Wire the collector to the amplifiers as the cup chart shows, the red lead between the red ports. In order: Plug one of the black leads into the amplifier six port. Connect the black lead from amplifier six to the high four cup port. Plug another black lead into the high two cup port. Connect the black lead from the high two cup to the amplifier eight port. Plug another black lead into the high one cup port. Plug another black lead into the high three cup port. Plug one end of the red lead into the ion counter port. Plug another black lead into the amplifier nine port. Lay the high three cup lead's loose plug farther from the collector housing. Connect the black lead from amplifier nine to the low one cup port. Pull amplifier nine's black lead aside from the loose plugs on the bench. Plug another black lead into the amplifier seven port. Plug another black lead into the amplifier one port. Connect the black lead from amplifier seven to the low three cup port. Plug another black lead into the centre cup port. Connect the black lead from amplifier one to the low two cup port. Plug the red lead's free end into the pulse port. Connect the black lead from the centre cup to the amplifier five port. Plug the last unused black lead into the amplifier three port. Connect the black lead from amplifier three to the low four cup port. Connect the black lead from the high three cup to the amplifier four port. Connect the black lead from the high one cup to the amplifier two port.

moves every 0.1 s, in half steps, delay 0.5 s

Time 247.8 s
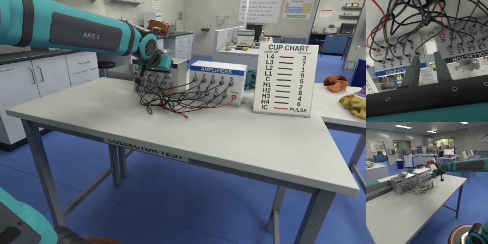C525 R483552463528559576406500535027

hold
hold
hold
hold
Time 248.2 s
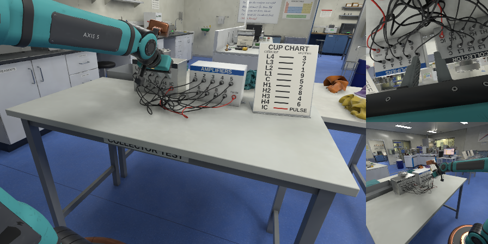C525 R483552463528559575406500535027

hold
hold
hold
hold
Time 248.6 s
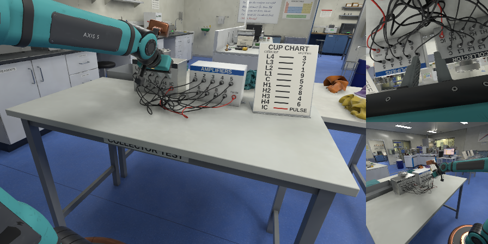C525 R483552463528559575406500535027

done
